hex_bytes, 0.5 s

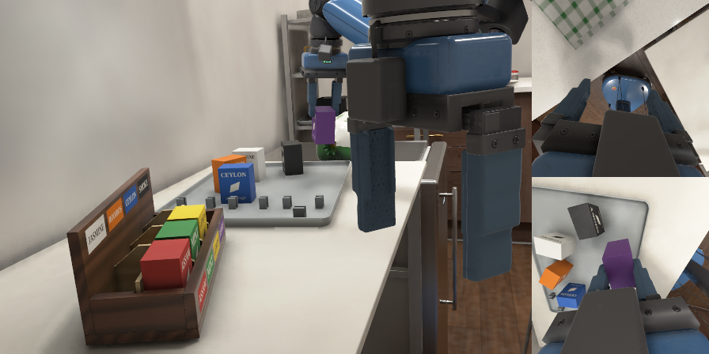R 116 132 1164, -8 99 9, 100 7 7, 41. L 95 122 332, 0 100 0, -42 0 91, 94. Base. Camera 287, -2 23 97, 100 8 0

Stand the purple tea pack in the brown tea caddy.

3494F37838967D9851964800800800800800800000800800800
